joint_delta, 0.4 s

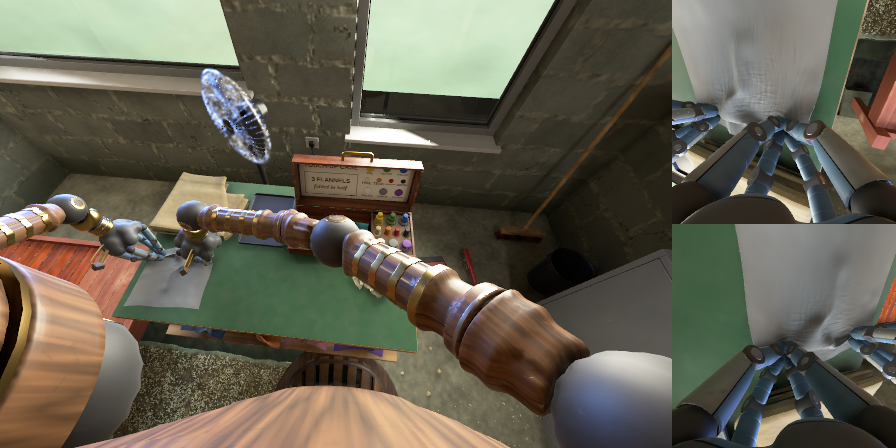R joints -37 57 -70 45 58 -60 33, 462 512 863, -1 34 -94, 71 66 23, 1, tips 0 -10 181, 11 1 184, -1 11 184, -16 4 181. L joints 87 82 -125 77 112 -60 -65, 461 671 864, -1 -34 -94, -71 66 -24, 1, tips 0 10 181, 11 1 183, -1 -11 184, -16 -3 180. Torso joints 477. Camera 100 8 1708, 53 3 -84, 7 -100 0

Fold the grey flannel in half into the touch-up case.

R500498500498500502499499t500529480i454499469m501454469r538497473 L498498500495500498497499t500472481i458499470m501546469r537503475 T499
